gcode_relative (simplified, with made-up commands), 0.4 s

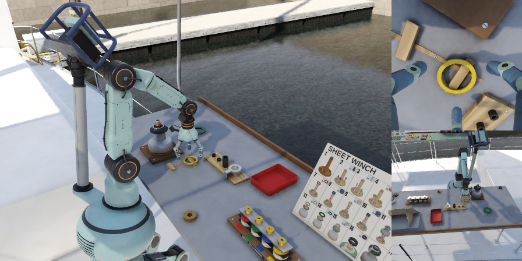R 290 -87 46, 0 1 -100, 93 -36 -1, 95, tips 0 -56 146, 48 28 146, -48 28 146. Base. Camera -743 -1010 941, 67 56 -49, 62 -78 -5

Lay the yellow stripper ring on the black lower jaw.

G91 G1 X-0.1 Y-4.7 Z-6.2 A-0.3 B-0.1 C0.0 S95.6
